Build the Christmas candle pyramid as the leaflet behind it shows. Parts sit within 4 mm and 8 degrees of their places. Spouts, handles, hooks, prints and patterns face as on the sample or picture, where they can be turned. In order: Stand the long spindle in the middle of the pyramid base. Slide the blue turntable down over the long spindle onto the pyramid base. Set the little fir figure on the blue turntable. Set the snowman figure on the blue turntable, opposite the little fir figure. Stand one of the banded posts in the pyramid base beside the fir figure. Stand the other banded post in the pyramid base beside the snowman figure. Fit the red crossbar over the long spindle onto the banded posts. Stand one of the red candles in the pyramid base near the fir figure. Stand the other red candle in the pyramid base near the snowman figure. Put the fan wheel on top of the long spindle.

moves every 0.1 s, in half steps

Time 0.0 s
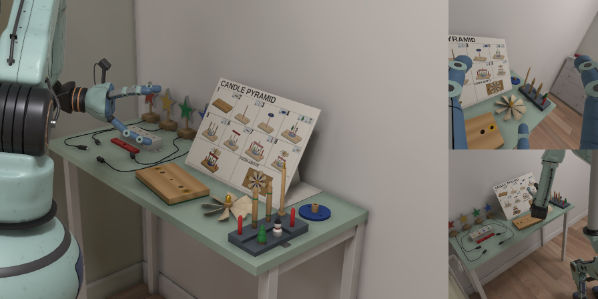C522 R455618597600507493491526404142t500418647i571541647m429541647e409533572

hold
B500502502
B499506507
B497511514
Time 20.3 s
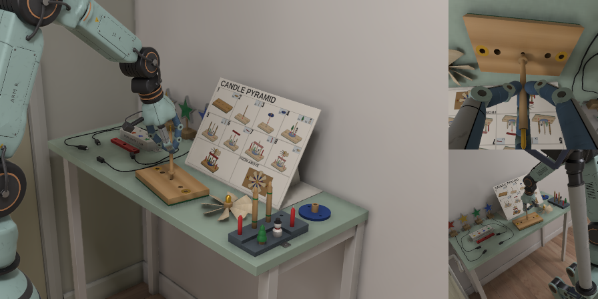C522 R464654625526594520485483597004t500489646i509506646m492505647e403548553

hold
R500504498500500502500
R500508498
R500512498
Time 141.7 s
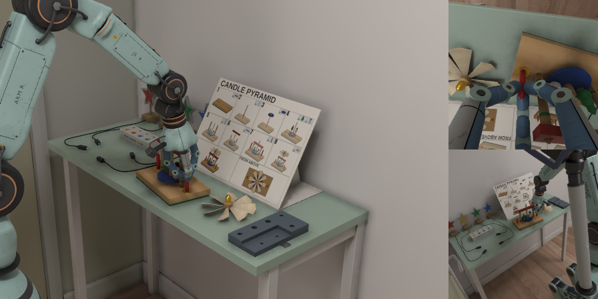C522 R476665607516597516468490594004t500488646i508505646m491505645e411551555

R500514502
R500518500
R500520500498500500500
R500520500
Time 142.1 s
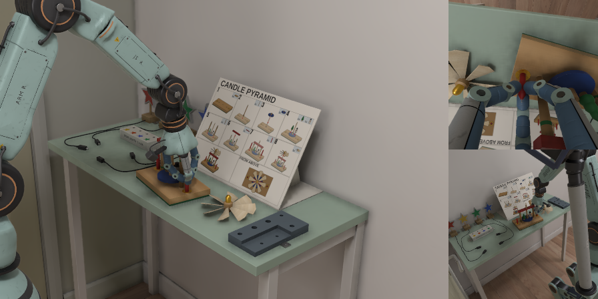C522 R476668608516598515468491594004t500489646i508505646m491505645e412552556

R500518500
R500518500
R500518500t500515492i481488486m519489487
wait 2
R500510500
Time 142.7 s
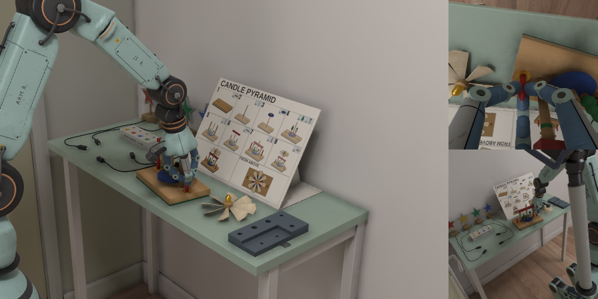C522 R476669608517597515468491594004t500489645i507506645m491505645e412552557

R500502500500500500500t500512494i485490490m515492491
Rt500504498i495496497m505497497
Rt500499500i500501500m499500500
Rt500497500i502502500m498501500
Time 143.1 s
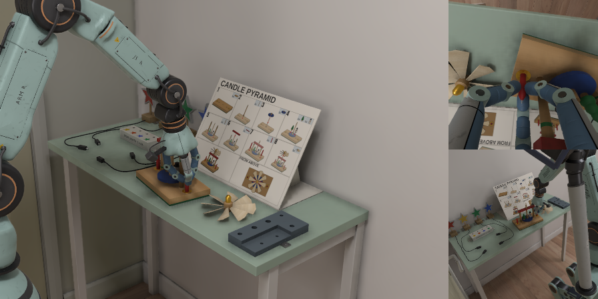C522 R476668608517597515468491594007t500487646i508507646m490506645e412552556

Rt500495500i504502500m496502500
Rt500491500i510505500m493504500
Rt500493501i510504501m493504501
Rt500496501i507502501
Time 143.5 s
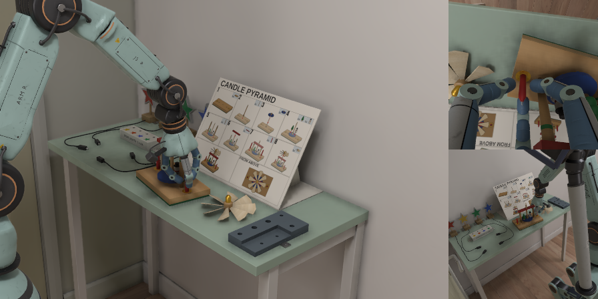C522 R476669608517597515468491594024t500479646i517511646m483509646e412552557

R500498500
R500490500
R502480500
R503468492
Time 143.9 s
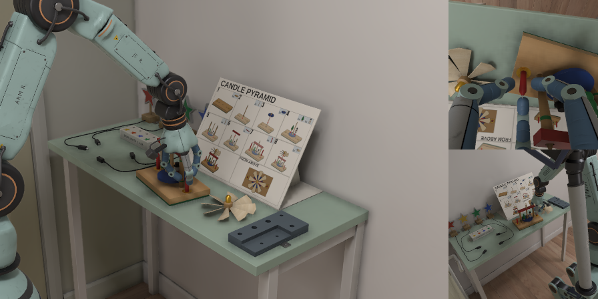C522 R476666607517597515468491594026t500479647i518511647m482510646e411551556

R506462481
R513464467
R517474454
R519478450
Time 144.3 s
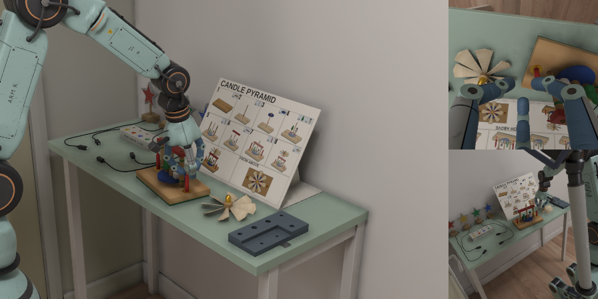C522 R478659601516597516468490594026t500479647i518511647m482510646e407549551

R523478451t500497500i503502500m497502500
R544482461504502498500
R568488475508506495500
R579496490508508495500
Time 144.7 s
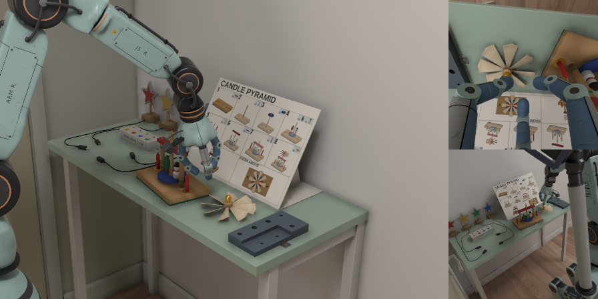C522 R490655592519596519470487595032t500476647i521512647m479512646e409549550

R581502502509508493500
R565516505507506493500
R541528504506504495500
R518528500
